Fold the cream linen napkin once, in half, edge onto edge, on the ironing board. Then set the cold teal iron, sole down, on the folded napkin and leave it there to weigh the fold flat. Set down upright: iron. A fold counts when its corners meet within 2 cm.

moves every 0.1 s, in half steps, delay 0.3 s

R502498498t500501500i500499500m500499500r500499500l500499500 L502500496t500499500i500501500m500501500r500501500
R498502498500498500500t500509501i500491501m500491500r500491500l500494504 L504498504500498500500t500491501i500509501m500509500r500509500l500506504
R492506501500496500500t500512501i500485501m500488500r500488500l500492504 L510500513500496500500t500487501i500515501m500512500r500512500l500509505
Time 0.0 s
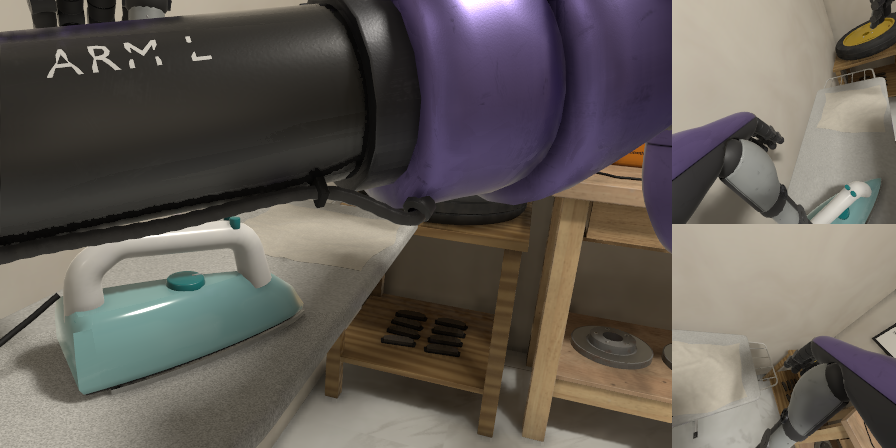C518 R552513508500600500456500590168t526482716i537682718m507683719r478684713l451681680e678453524 L448517406499600500544500410168t526519716i537318718m507317719r478316713l451319680e439518282

R485516506500492500500t500515501i500487500m500488500r500488500 L518504532500492500500t500485501i500513500m500512500r500512500l500506503
R473526509500486500500t500513500i500489500m500488500r500488500 L528508553500488500500t500487500i500511500m500512500r500512500l501504502
R463534512500482502500t500512500i500488500m500488500r500488500l500499501 L536508566502484502500t500488500i500512500m500512500r500512500l501509504
R460536517500482502500t500512500i500488500m500488500r500488500l500499501 L538510568504484502500t500487500i500512500m500512500r500512500l500512505
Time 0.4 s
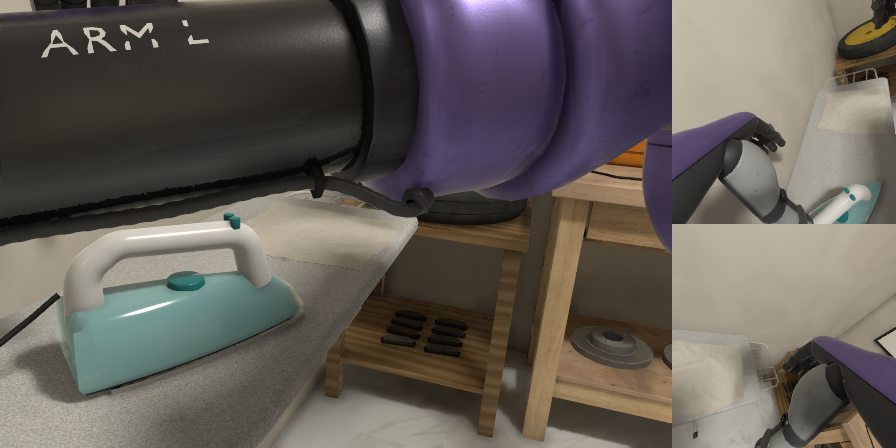C518 R550514508500600500454500589152t526493717i537668720m507672719r478673713l451673684e678454524 L449517409500600499546499411151t527507717i537332720m507328719r478327713l451326684e438516282

R461536515500480504500t500513500i500489500m500488500r500488500l500496502 L538510566506484501500t500487500i500512500m500512500r500512500l500511504
R459536515500480504500t500511500i500488500m500488500r500488500l501491504 L536508564506484499500t500489500i500512500m500512500r500512500l500511502
R457538515501480506500t500510500i500488500m500488500r500488500l501491504e493546511 L536508564506484499500t500490500i500512500m500512500r500512500l500512501
R458540517501480506500t500509500i500488500m500488500r500488500l500491503 L534508567508484499500t500490500i500512500m500512500r500512500l500512500e507378576
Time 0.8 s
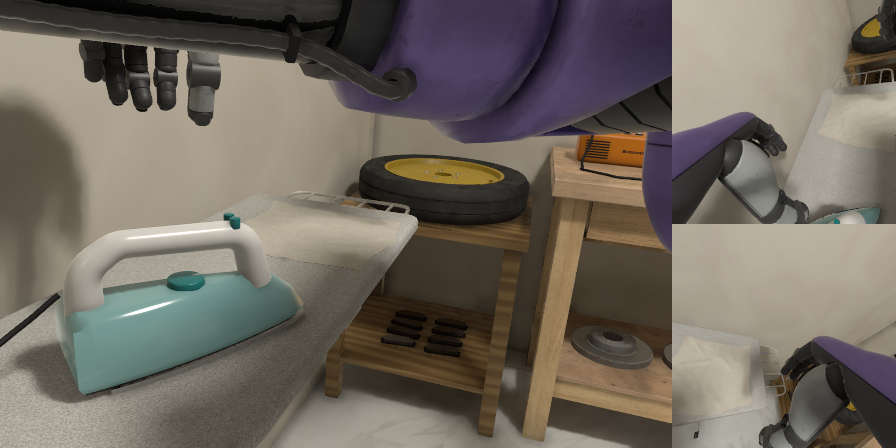C518 R542522512502600500442502582119t526510718i537653719m507657719r478657713l451671685e675460526 L456520423499600497557498418118t527489718i537347719m507344719r478343713l452340690e435491286

R455540515501480506500t500509500i500488500m500488500r500488500l500490503 L536512566508484499500t500491500i500512500m500512500r500512500l500511500e510390589
R453540516503480506500t500509500i500488500m500488500r500488500l500489502 L536516566508484499500t500491500i500512500m500512500r500512500l500511500e516396601
R454542517503478506500t500509500i500495500m500488500r500488500l500486501 L538524570506482501500t500491500i500505500m500512500r500512500l500511500e517400615
R452544520501476506500t500509500i500495500m500495500r500495500l500489500 L538534570506480499500t500491500i500505500m500505500r500505500l500504500
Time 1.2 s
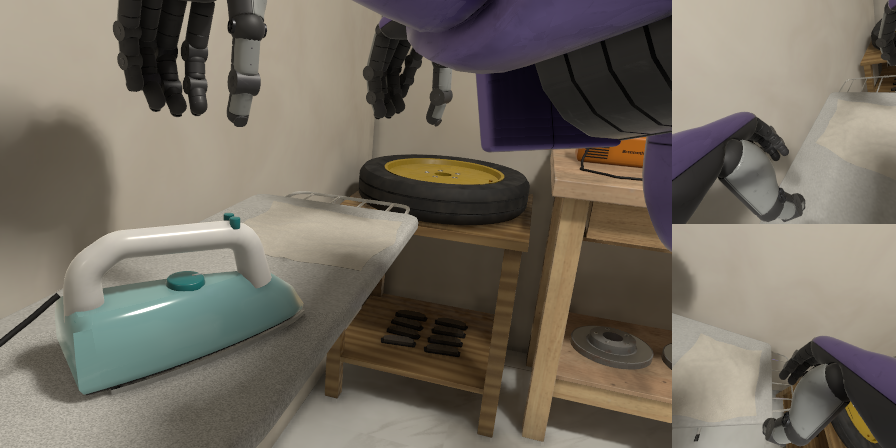C518 R534530515502600499431502572093t526522718i537639719m507642719r478642713l452661689e673467527 L462522437499600497566498425092t527477718i537361719m507358719r478357713l452355691e436460298

R448548520501476506500t500508500i500496500m500495500r500496500l500490499 L538546570506480499500t500498500i500504500m500505500r500504500l500504500
R444554523501476508500t500501500i500495500m500498500l500486500 L536560568506482499500t500498500i500505500m500502500l500503500
R440554521501474508500i500499500m500499500r500499500l500497500 L533572563506482499500t500501500i500501500m500501500r500501500l500500499
R442552523503474508500t500502500i500498500m500499500r500499500l500496500 L531582555506482499500t500497500i500501500m500501500r500501500l500501500e521490643
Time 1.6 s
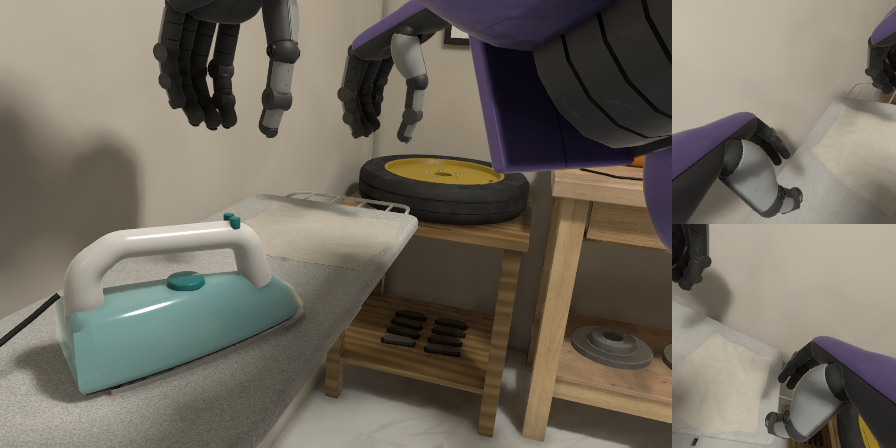C518 R523539519503600499419503558069t526533718i537628720m507628719r478628713l452643691e668475527 L470528452500600497577499436067t527466718i536372719m507372719r478372713l452368691e441438320

R446548520503476508500t501512498i500495499m500497499l500496500 L528586547504484500500t500488498i500505499m500504499e516508635
R453542516503480508500t500503500i500501500m500499500l500496500 L520580536504486500500t500499500i500499500m499500500e512520617
R463532512503486508500l500498500 L517566526504488500500t500501500m500499500e505528594
R477518509503492508500 L514544514504492500500e496534565
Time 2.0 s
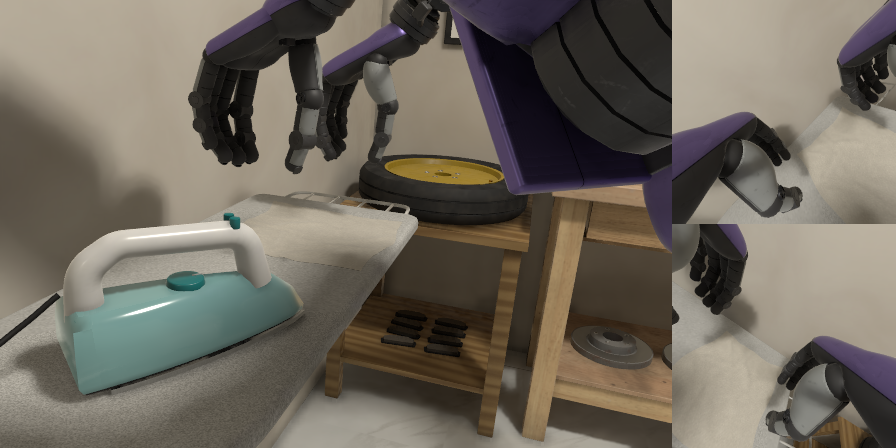C518 R509553525503600499407503537062t526537718i537624719m507626719r478626713l452633691e661486526 L477546468500600498587499450062t527463718i536376719m507375719r478374713l452370691e447428348

R488508503503496508500 L509524507e491534541
L504508502504500500500e491526523
hold
hold
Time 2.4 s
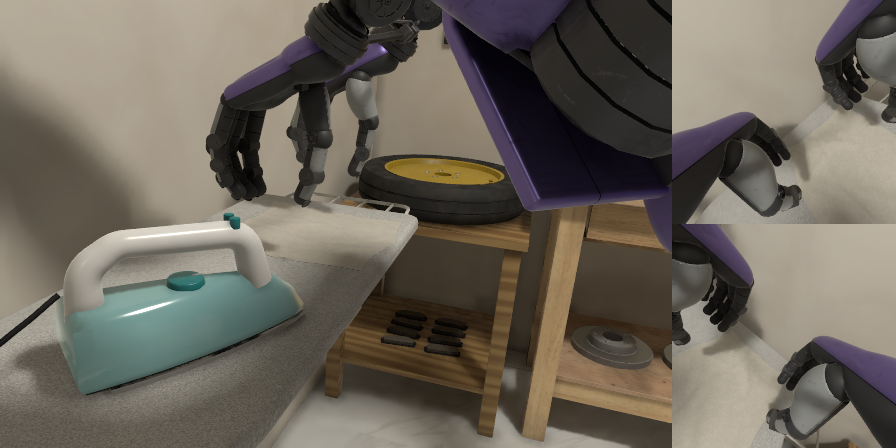C518 R501559528502600499404502527060t526539718i537625719m507625719r478626713l452630691e655492524 L480559473499600498590500457060t527461717i536375719m507375719r478374713l452370691e450431367

R502498498500500500500
hold
hold
hold
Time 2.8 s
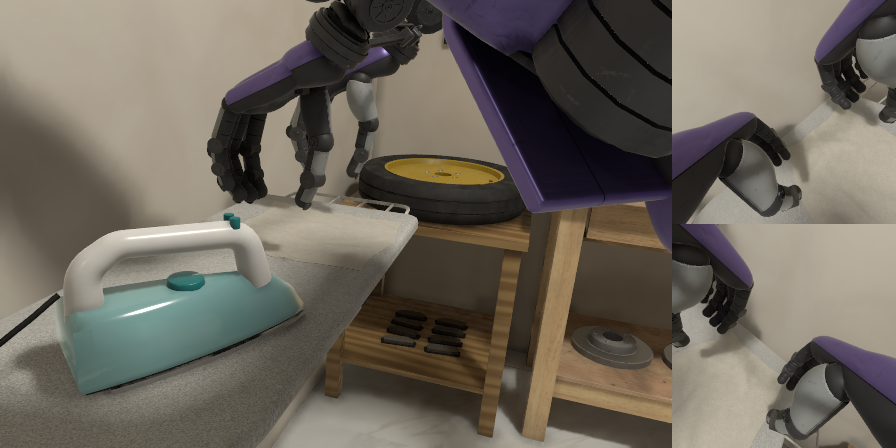C518 R501560528500600500404500526060t526539718i537625719m507625719r478626713l452630691e656493524 L481560474499600500590501457060t527461717i536375719m507375719r478374713l452370691e448433367

L502498498
R502496496 L502498496
R502494496 L502496496
hold
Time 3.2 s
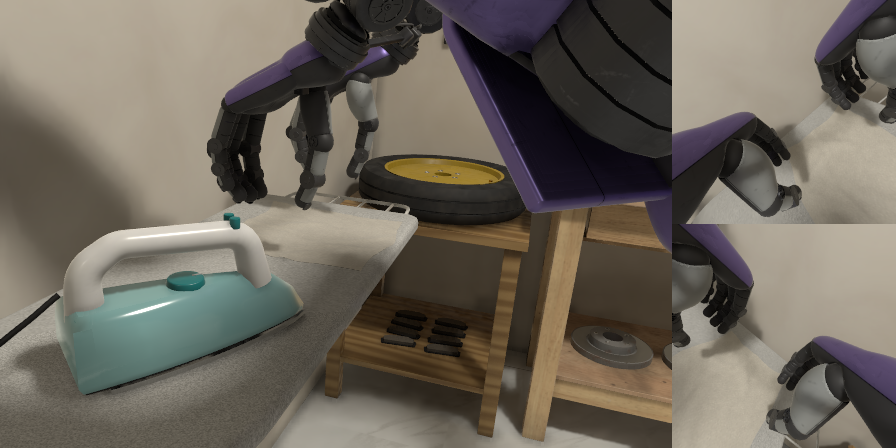C518 R501560528500600500403500526060t526539718i537625719m507625719r478626713l452630691e656493524 L481560474500600500590500457060t527461717i536375719m507375719r478374713l452370691e448433367

hold
hold
R502508496 L502508498e495522523
R500518496 L500518496e487538526
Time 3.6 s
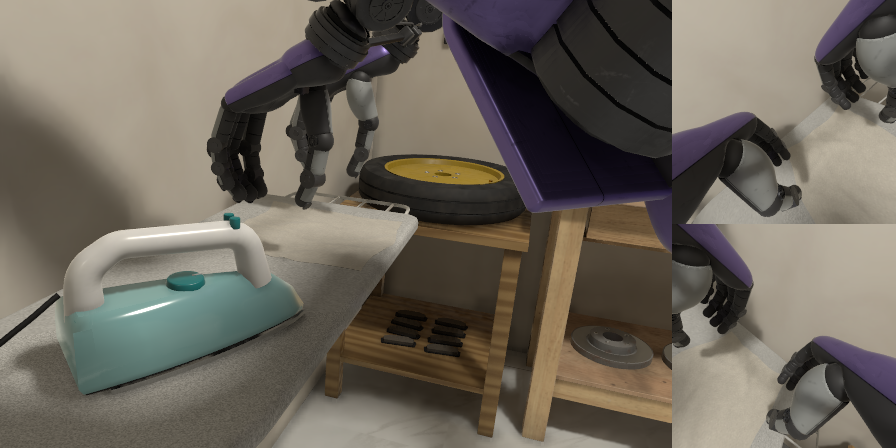C518 R501559528500600500403500526060t526539718i537625719m507625719r478626713l452630691e656493524 L481560473500600500590500457060t527461717i536375719m507375719r478374713l452370691e448433367

R498536496 L498534496e479554529
R496546496 L496548498500500498500e482552532
R498550496 L498550498e490542535
R498542498 L500542498
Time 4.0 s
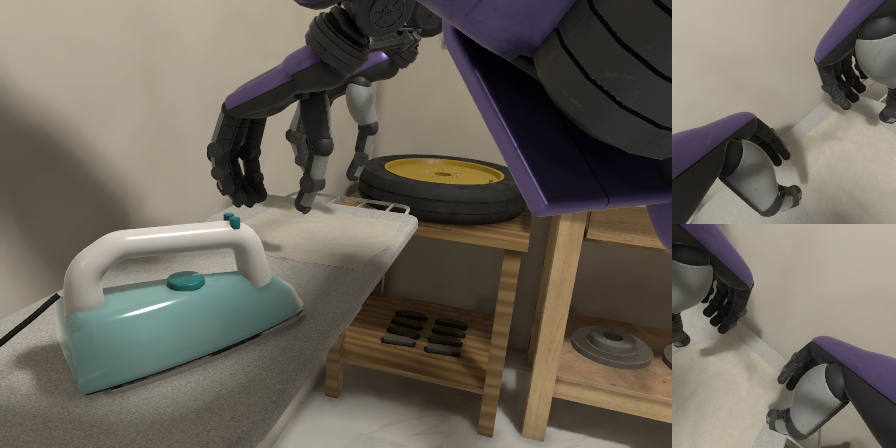C518 R501562528500600500403500526060t526539718i537625719m507625719r478626713l452630691e656494524 L480562473499600500590501457060t527461717i536375719m507375719r478374713l452370691e447436367

R502536498 L502536496
R502534496e489528493 L500536496
R500530496 L500530498
R500520498 L502520498
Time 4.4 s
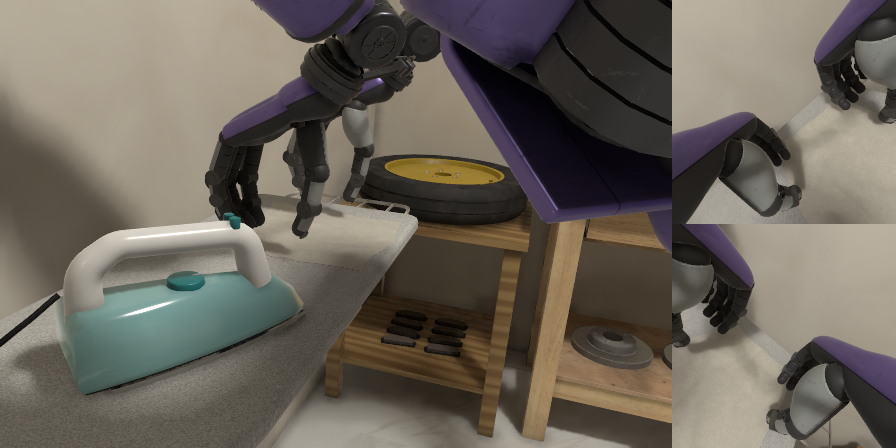C518 R500573528500600500403500526060t526539718i537625719m507625719r478626713l452630691e655500524 L480573473500600499590500457060t527461717i536375719m507375719r478374713l452370691e444443371

R504506498
R504498496
L502496498
hold
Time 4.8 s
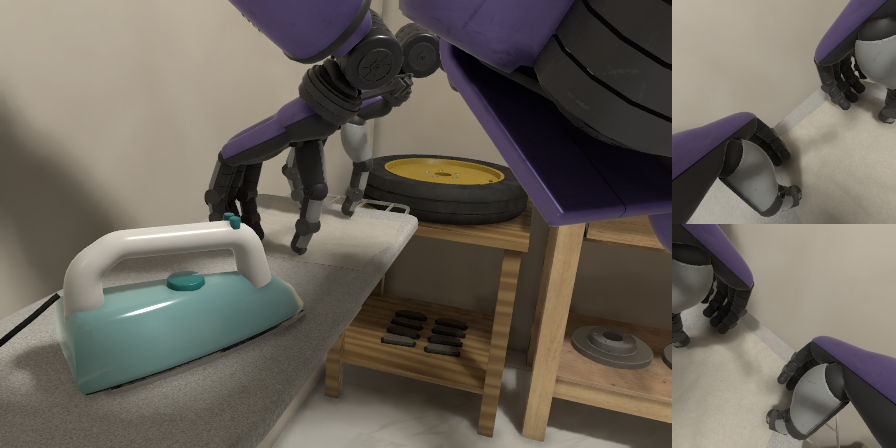C518 R499579528500600500403500526060t526539718i537625719m507625719r478626713l452630691e655503523 L480579473500600500590500457060t527461717i536375719m507375719r478374713l452370691e443446374

hold
hold
R502498498 L502498498
R502500498 L502502498
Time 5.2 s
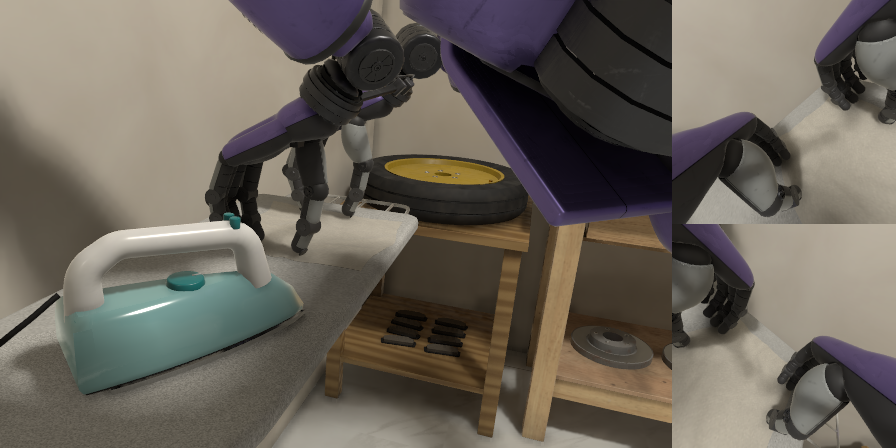C518 R499579527500600500403500526060t526539718i537625719m507625719r478626713l452630691e655503524 L480579473500600500590500457060t527461717i536375719m507375719r478374713l452370691e443446374

R502502498 L500504498
R502504498 L500504498
R502502498 L502502498
R502504498 L502504498
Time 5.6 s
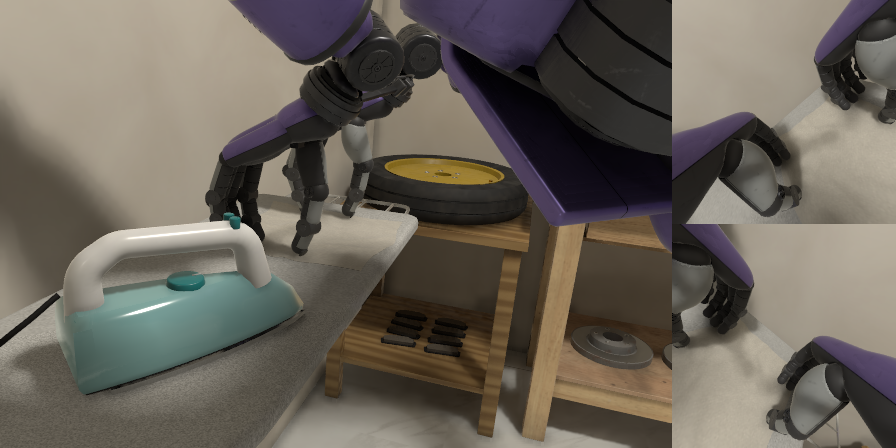C518 R500579527500600500403500526060t526539718i537625719m507625719r478626713l452630691e655503524 L480579473500600500590500457060t527461717i536375719m507375719r478374713l452370691e444446374

hold
L502502498i501499500
hold
hold
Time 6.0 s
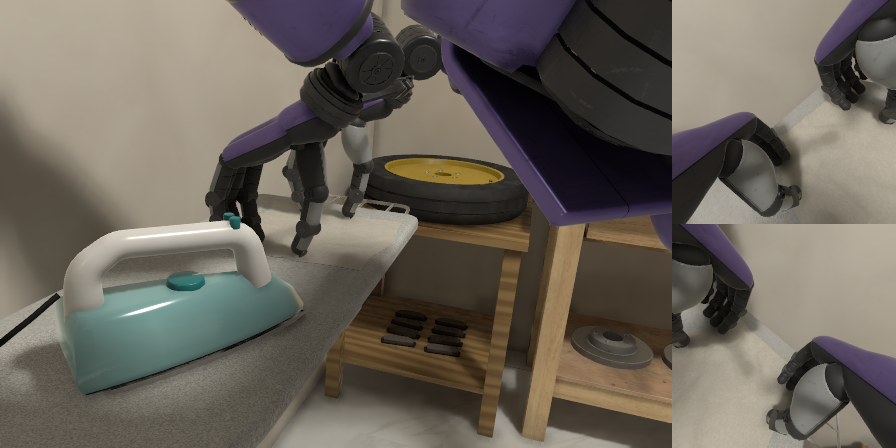C518 R500580528500600500403500526060t526539718i537625719m507625719r478626713l452630691e655504524 L480580473500600500590500457060t527461717i536375719m507375719r478374713l452370691e444446374

Rt500505500i500495500m500495500r500495500l500495500 Lt500496500i500504500m500504500r500505500l500504500
hold
Rt500505500i500495500m500495500r500495500l500495500 Li500504500m500504500r500505500l500505500
Rt500505500i500494500m500495500r500495500l500495500 Lt500497500i500505500m500504500r500505500l500505500
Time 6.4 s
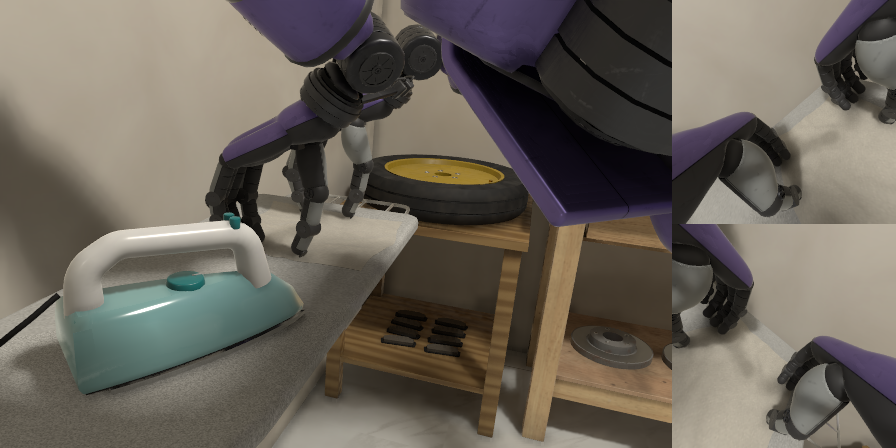C518 R499580528500600500403500526060t526539718i537625719m507625719r478626713l452630691e655504524 L480580473500600500590500457060t527461717i537375719m507375719r478374713l452371691e444446374

R502502498i500494500m500495500r500495500l500495500 Lm500504500r500505500l500505500
Rt500505500i500494500m500495500r500495500l500495500 Lt500497500i500505500m500504500r500505500l500505500
Rt500505500i500494500m500495500r500495500l500495500 L502504496t499497500i500505500m500504500r500505500l500505500
R502504498t500506500i500493500m500495500r500495500l500495500 Lt499496500i500506500m500504500r500505500l500505500
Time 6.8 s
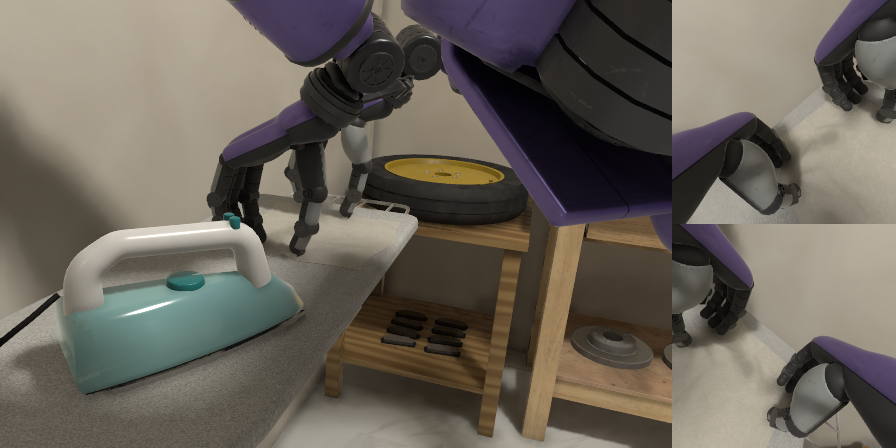C518 R499580528500600500403500526048t526544718i537619720m507617719r478618713l452622691e655504524 L480580474500600500590500457051t527457717i537379719m507381719r478382713l452378691e444446374

Rt500506500i500493500m500495500r500495500l500495500 Lt500496500i500506499m500504500r500505500l500505500
Rt500506500i500492499m500495500r500495500l500495500 Lt500496500i500507499m500504500r500505500l500506500
Rt500506500i500492499m500495500r500495500l500495500 L502502498t500496500m500504500r500505500l500506500
Rt500506500i500493500m500495500r500495500l500495500 L500502498t500496500i500504500m500504500r500505500l500506500
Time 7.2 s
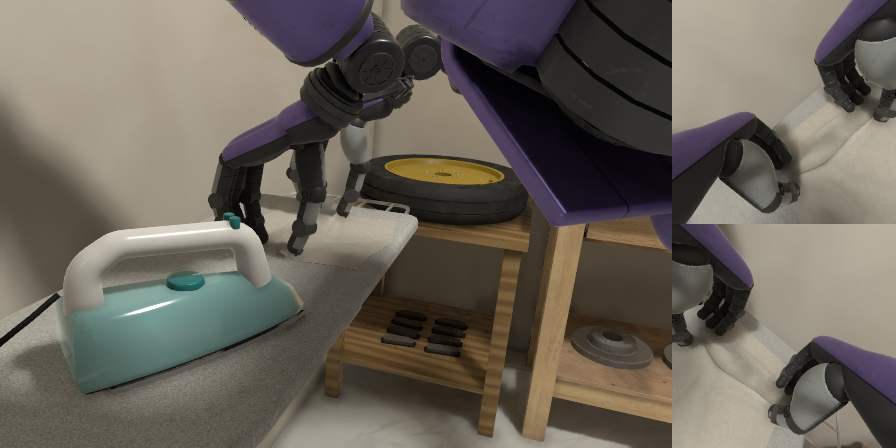C518 R499580528500600500403500526036t527549718i537613720m507610719r478611713l452616691e655504524 L480580474500600501590500457043t526454717i537384720m507386719r478388713l452384691e444446374

Rt499507499i500495500m500495500r500495500l500495500 Lt500495500i500503500m500504500r500505500l500506500
Rt499508499i500494500m500495500r500495500l500495500 Lt500495500i500503500m500504500r500505500l500506500
R502502496t500507500i500494500m500495500r500495500l500495500 L500504498t500494500i500504500m500504500r500505500l500506500
Rt500505500i500494500m500495500r500495500l500495500 Lt500493499m500504500r500505500l500506500
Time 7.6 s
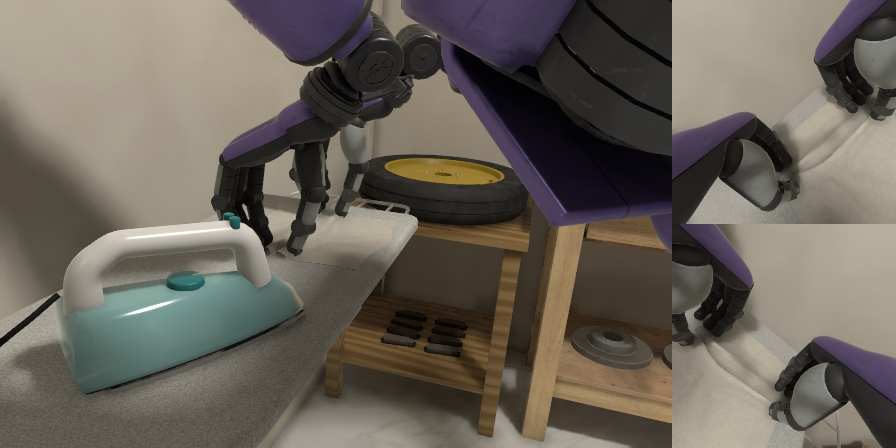C518 R500580528500600500403501526023t527554719i537603720m507604719r478605713l452609691e655503523 L480580473501600500590499457033t526450718i537390719m507391719r478395713l452392691e443446374

R502504498t500505500i500493499m500495500r500495500l500495500 L500502498t500492499i500504500m500504500r500505500l501506500
Rt500506500i500493500m500495500r500495500l500494500 Lt500493500i500504500m500504500r500505500l501506500
R502504498t500507500i500494500m500495500r500495500l500494500 Li500504500m500505500r500505500l500506500
Rt500508499i500494499m500495499r500495500l500494500 Lt500495500i500505500m500505500r500505500l500505500
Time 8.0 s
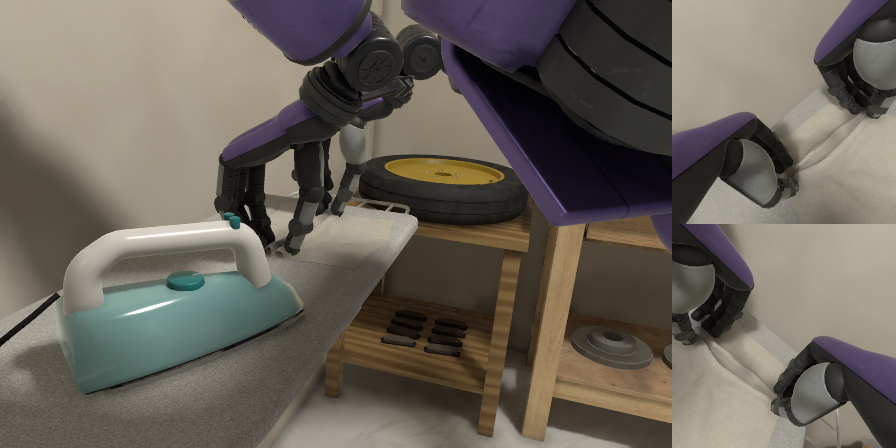C518 R500580527500600500403500526009t526562718i537597720m507597719r478598713l452602691e655504524 L480580473501600500590499457023t526445718i537394719m507397719r478402713l451400691e443447374

Rt500508499m500495500r500495500l500495500 L500504498t500494500i500504500m500505500r500505500
Rt500508499m500496500r500496500 Lt500494500i500505500m500505500r500504500
Rt500508499 L498502498t500492499i500505500m500505500
Rt500508498i500496499 Lt500492499i500505500m500505500
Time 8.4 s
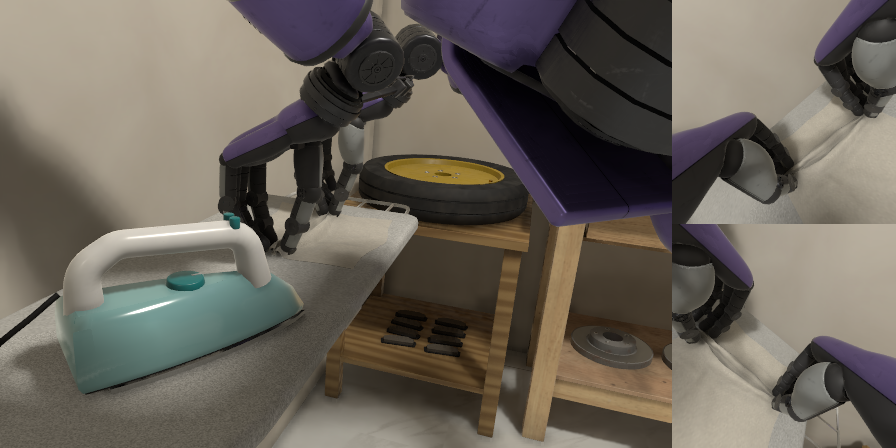C518 R500580527500600500403500526000t526567719i537590720m507591719r478592713l452595691e655503523 L480580473500600500590500457013t526440718i537399719m507402719r478408713l452407692e443446374

Rt502518494i499490497m500496498 Lt500493500i500505500m500505500
Rt503528490i498484495m500494497 Lt500495500i500505500m500504500
R502502498t503529489i498483494m500494497 Lt500495500i500506500
L502504496t500494498i499505498
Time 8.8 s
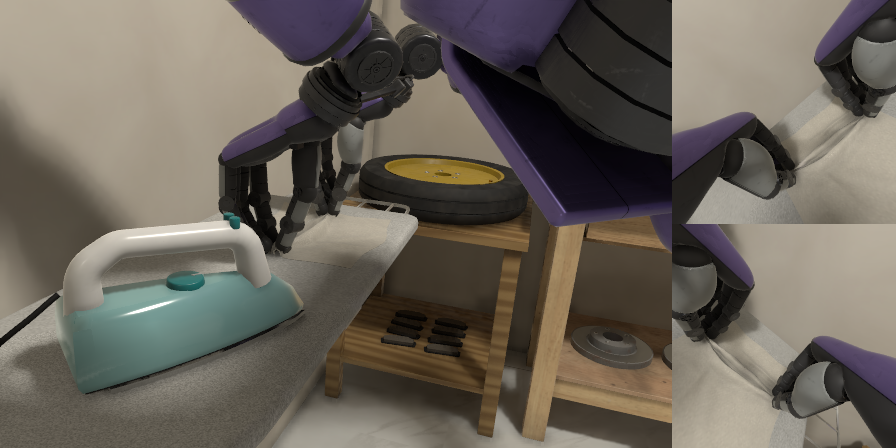C518 R500580527500600500403500526000t526571719i537590720m507588719r478588713l452592691e655503523 L479580474500600500590500457000t526431718i537405720m507409719r478411713l452408691e443446374

Rm501495498 Lt501482494i499510496m500505498
R502504498i498483493 L502504498t502472490i498516494m500508496
Lt503470489i498518493m500509496
hold
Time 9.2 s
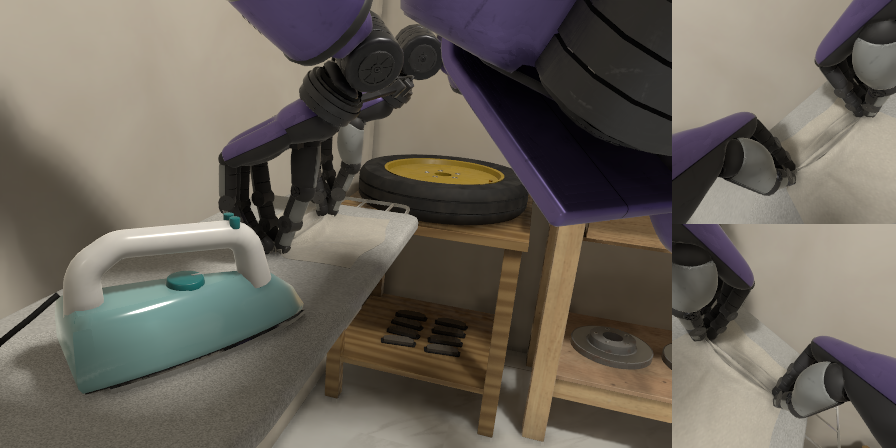C518 R500580527500600500403500526000t526573718i537590720m507585718r478588713l452592691e655504524 L480579474500600500590500457000t526430718i537406721m507411720r478411713l452408691e443446374

L502502496
hold
hold
hold
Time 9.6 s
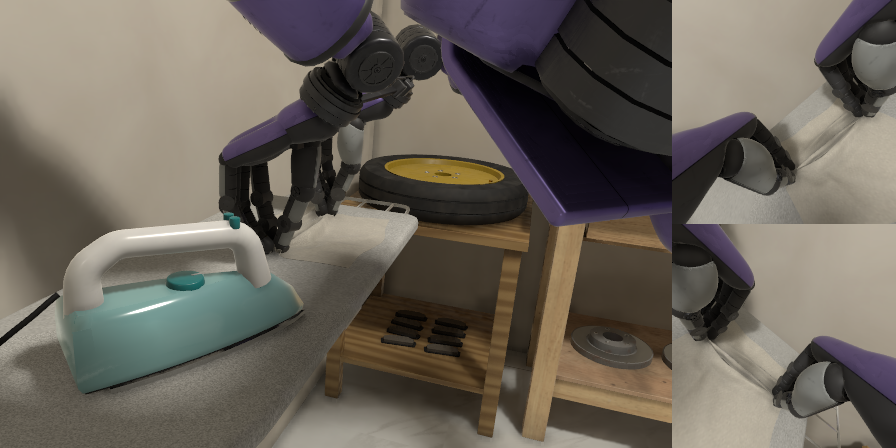C518 R499580527500600500403500526000t526574718i537590720m508585718r478588713l452592691e655504524 L480579474500600500590500457000t526428718i537406721m506412720r478411713l452408691e444446374

hold
R502502498
R500494498 L500494498
R498484500 L498484498
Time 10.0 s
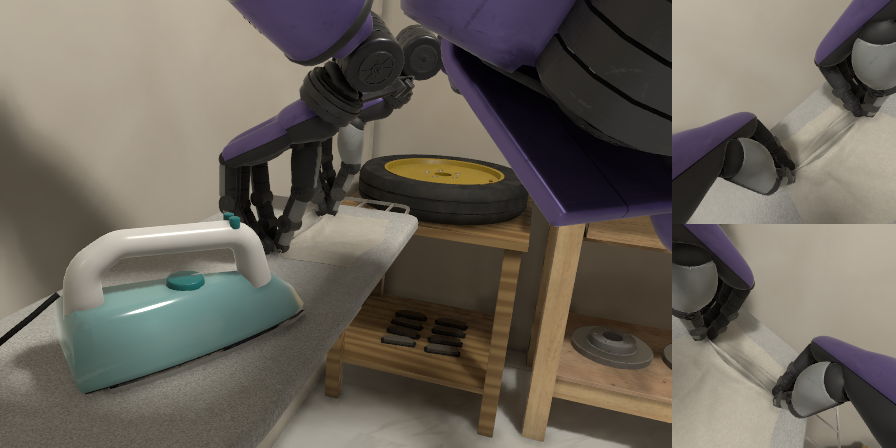C518 R499580527500600500403500526000t526574718i537590720m508585718r478588713l452592691e655504524 L480579474500600500590500457000t526428718i537406721m506412720r478411713l452408691e444446374

R496462500 L494462499
R494440501 L492444501
R486428502 L484432504
R474428505e455472477 L475430507
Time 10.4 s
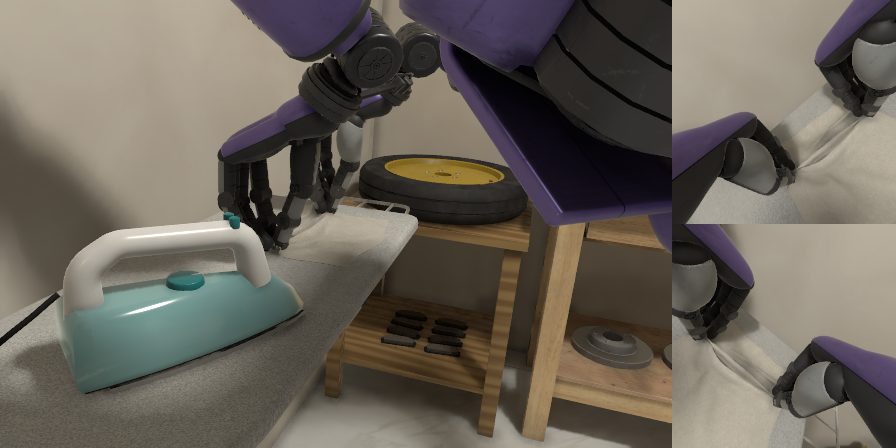C518 R499578528500600500403500526000t526574718i537590720m508585718r478588713l452592691e655503523 L479577474500600500590500457000t526428718i537406721m506412720r478411713l452408691e444446373

R461436511502502500500 L461436513
R453440516502502500500t500499500i499501499m499506501r500504500l500503500 L451444516
R448446516 L446448518e495506493
R446452518l500503500 L444452519e494510497
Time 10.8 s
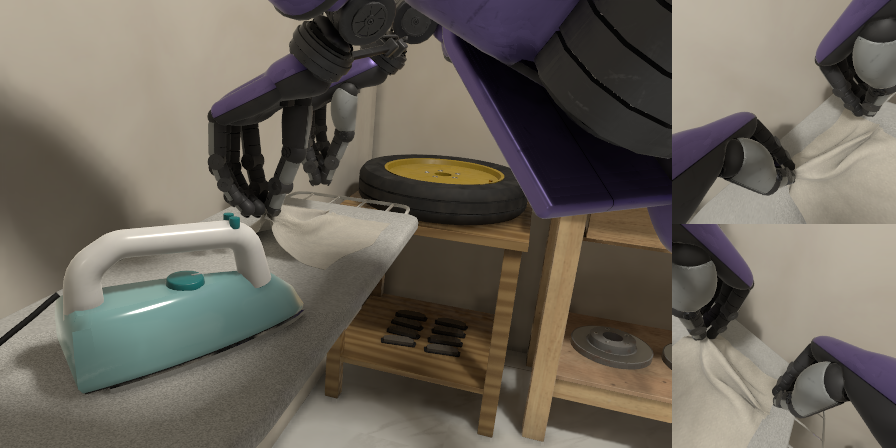C518 R495563530500600500403500526000t526574718i537590720m508585718r478588713l452592691e651496522 L474563475500600500590500457000t526428718i537406721m506412720r478412713l452408691e444440366

R448458516t501505499i500496499m500501500e429476446 L448460518
R455464513t501506498i500495498e437474447 L455464515
R469470512t501501499i500497499 L469472510
R483478506t501500499i500498499 L482480504
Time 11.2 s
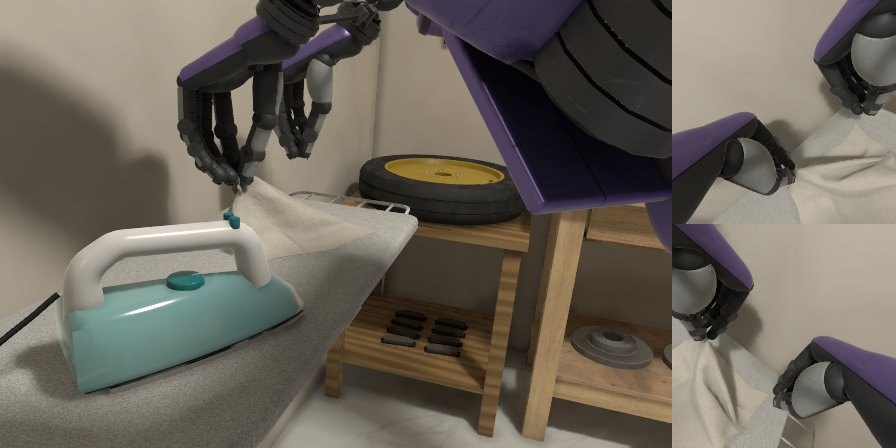C518 R483552534502600498403503526000t525573718i537593720m507591719r478592713l452595691e637490513 L462552480501600499590498457000t526428718i537406721m506412720r478412713l452408691e443439358

Rt501501499 L494492501
Rt501503499i500497499
R502500498
hold
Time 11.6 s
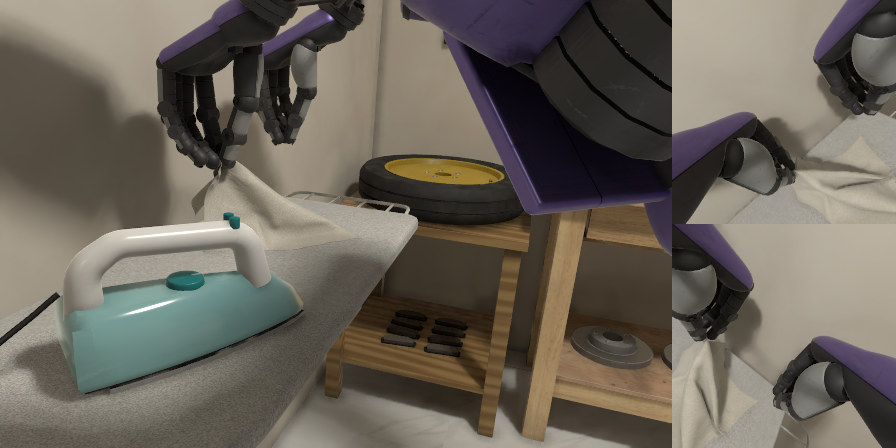C518 R476546536502600499404502526000t525572717i537592720m507590719r478592713l452596691e627483504 L456547482501600499590499457000t526428718i537406721m506412720r478412713l452408691e442439355

hold
hold
hold
R504498498
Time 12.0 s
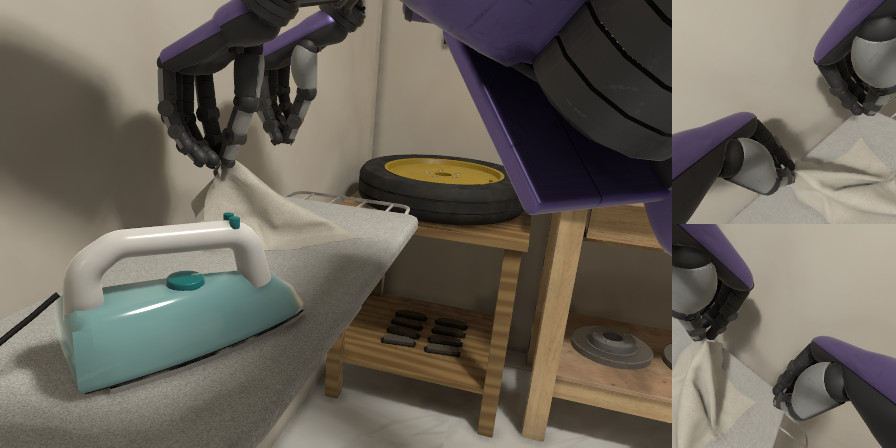C518 R476547536500600500404500527000t525573717i537592720m507590719r478592713l452596691e628484505 L456547482500600500590500457000t526428718i537406721m506412720r478412713l452408691e442439355

R504498498
hold
hold
hold
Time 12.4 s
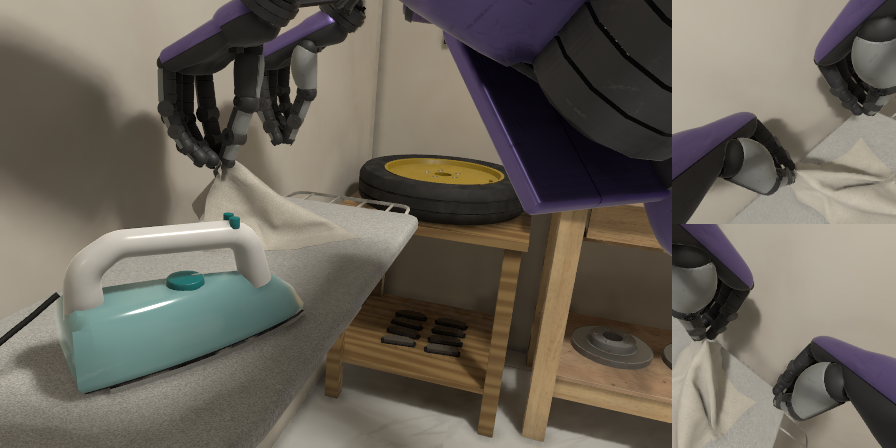C518 R476547536500600500404500527000t525573717i537592720m507590719r478592713l452596691e628484505 L456547482500600500590500457000t526428718i537406721m506412720r478412713l452408691e442439355

Ri500498499
hold
hold
hold
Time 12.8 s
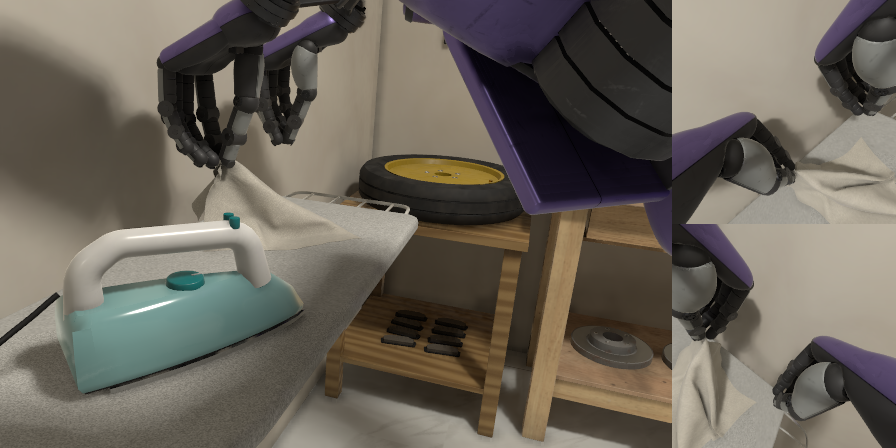C518 R476547536500600500404500527000t525573717i537592720m507590719r478592713l452596691e628484505 L456547482500600500590500457000t526428718i537406721m506412720r478412713l452408691e442439355

hold
hold
hold
hold
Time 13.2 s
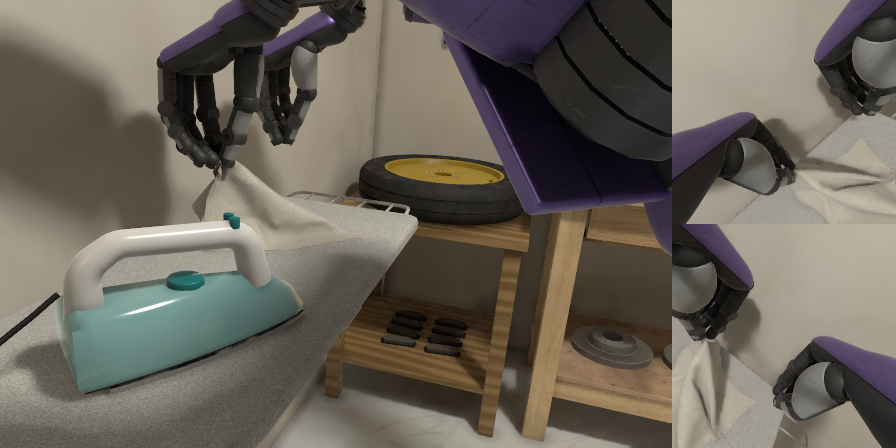C518 R476547536500600500404500527000t525573717i538592720m507590719r478592713l452596691e628484505 L456547482500600500590500457000t526428718i537406721m506412720r478412713l452408691e442439355

hold
hold
hold
hold
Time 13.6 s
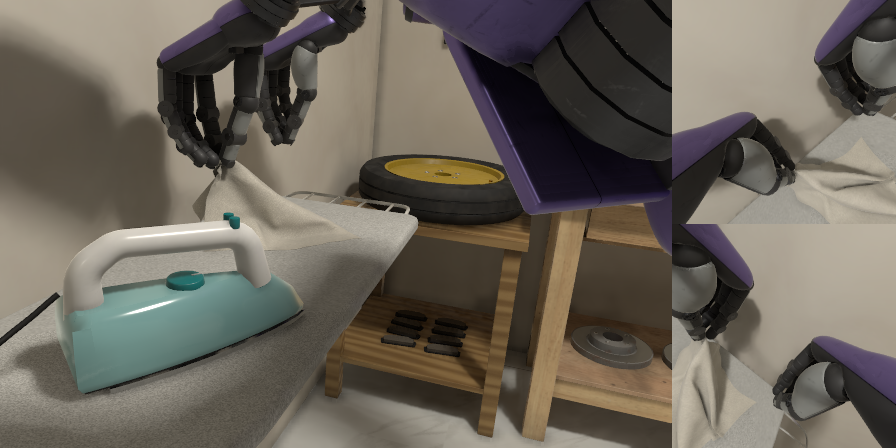C518 R476547536500600500404500527000t525573717i538592720m507590719r478592713l452596691e628484505 L456547482500600500590500457000t526428718i537406721m506412720r478412713l452408691e442439355

hold
hold
hold
hold
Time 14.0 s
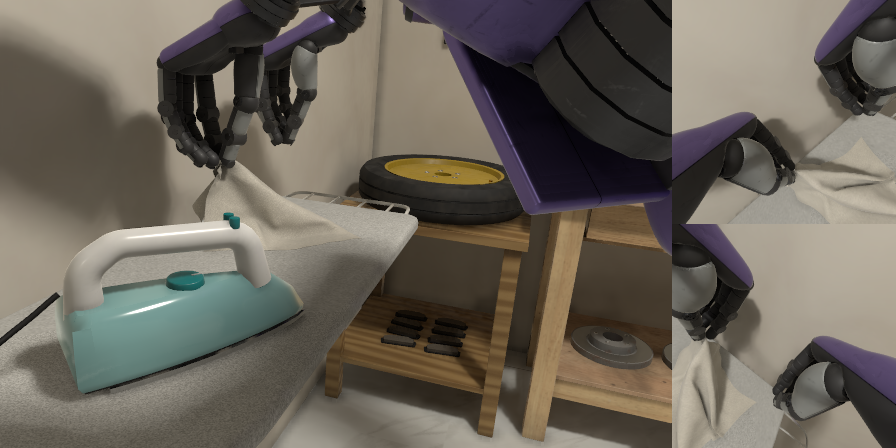C518 R476547536500600500404500527000t525573717i538592720m507590719r478592713l452596691e628484505 L456547482500600500590500457000t526428718i537406721m506412720r478412713l452408691e442439355

hold
hold
hold
hold
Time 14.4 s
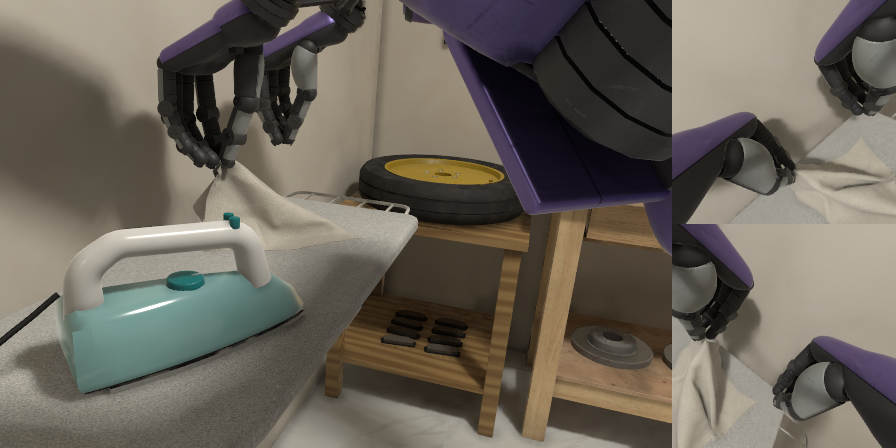C518 R476547536500600500404500527000t525573717i538592720m507590719r478592713l452596691e628484505 L456547482500600500590500457000t526428718i537406721m506412720r478412713l452408691e442439355

hold
hold
hold
hold
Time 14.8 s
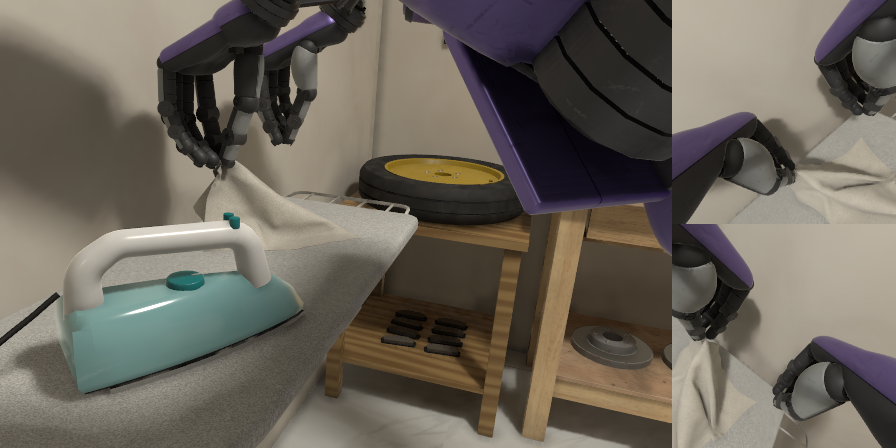C518 R476547536500600500404500527000t525573717i538592720m507590719r478592713l452596691e628484505 L456547482500600500590500457000t526428718i537406721m506412720r478412713l452408691e442439355

hold
hold
hold
hold
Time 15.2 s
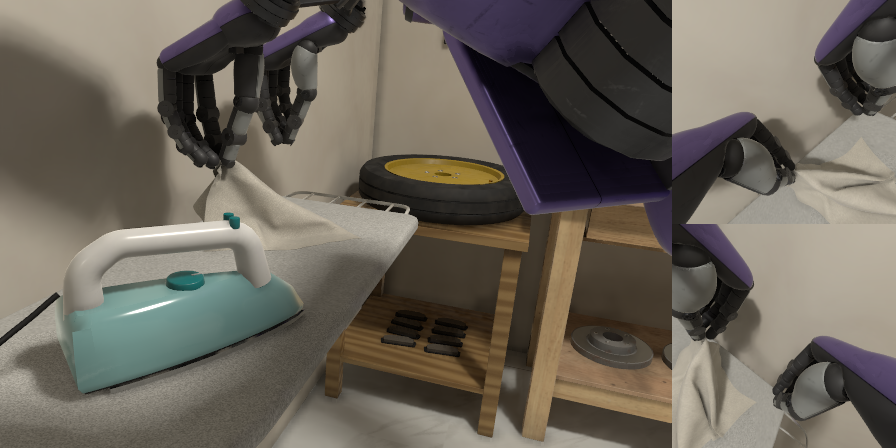C518 R476547536500600500404500527000t525573717i538592720m507590719r478592713l452596691e628484505 L456547482500600500590500457000t526428718i537406721m506412720r478412713l452408691e442439355

hold
R504498496
R507504491500502500500t501498500i500502500m500504500r500504500l500503500 L501502494500502500500
R510510483500504500500t500484501i501518503m500515501r500512500l498515501 L503506488500504500500
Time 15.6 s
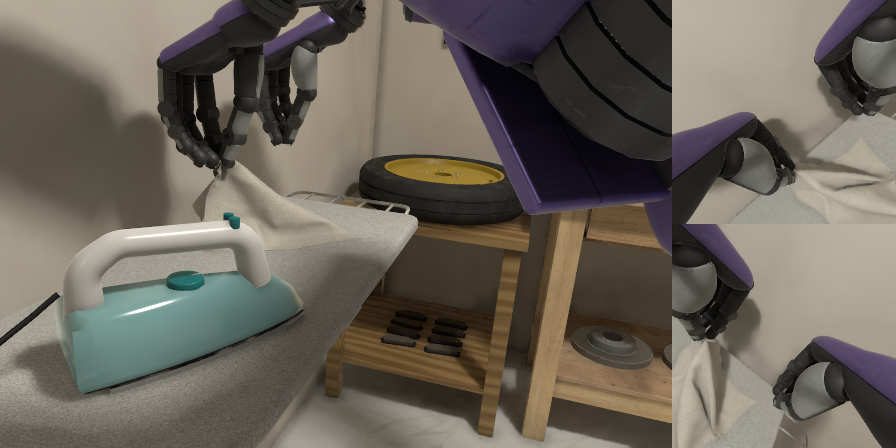C518 R476547536500600500404500527000t525573717i538592720m507590719r478592713l452596691e628484505 L456547482500600500590500457000t526428718i537406721m506412720r478412713l452408691e442439355

R514522468500506500500t501473501i501522501m500529502r500519500l499524500 L506512481500510500500
R521532455500510500500t500472501i499521500m500521500r500524500l500523500 L507516473500514500500
R524538447500512500500t500483500i499517499m500516499r500517500l501513499e509516511 L508526467500518500500
R526542447500512498500i499509499r500511500l501508499 L510532463502522500500
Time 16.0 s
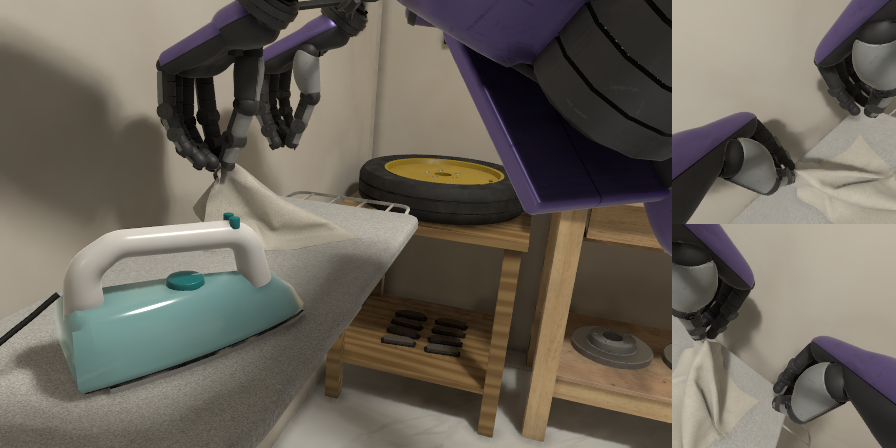C518 R477549534500600500404500529014t526563718i538604721m507602720r478601713l450606692e630484507 L456548481500600500589500455000t526428718i537406721m506412720r478412713l452408691e442440354

R524540445498512498500i499503499m500504500 L512536462502522498500
R524544445498512496500 L510538465500520498500
R522542449498510496500 L509534473500518498500e484538486
R523538455498508496500 L507526477500514498500e487534493
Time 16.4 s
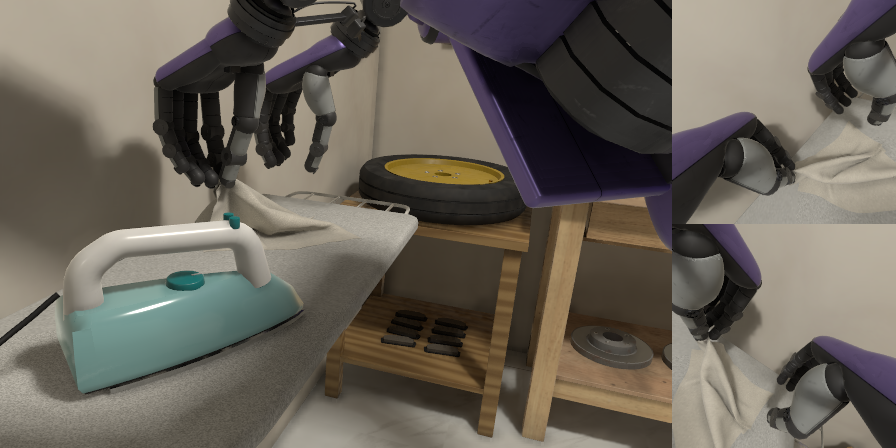C518 R482558523499600501408498539057t526541718i537623720m507623719r478623713l452626691e637484512 L458555474499600500581500441000t526428718i537406721m506412720r478412713l452408691e438444345

R516528466497506494500 L506518483500508498500
R510514479497504494500e483528490 L503510490500506498500
R505506489e487530491
hold
